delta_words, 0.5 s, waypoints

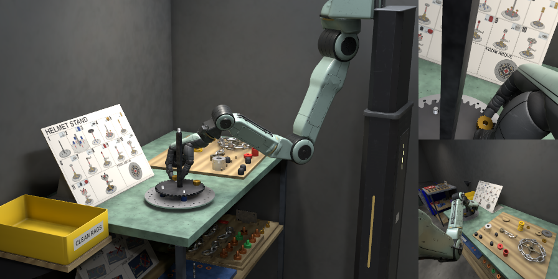R -116 698 2008, -22 94 -27, -84 -4 54, 9, tips 21 37 148, 21 75 149, 8 54 75, -13 52 67. Camera 763, 0 27 96, 100 0 0

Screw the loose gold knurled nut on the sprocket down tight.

R up 1 cw 5 open 2t500499500i500501500m500499501r500500500
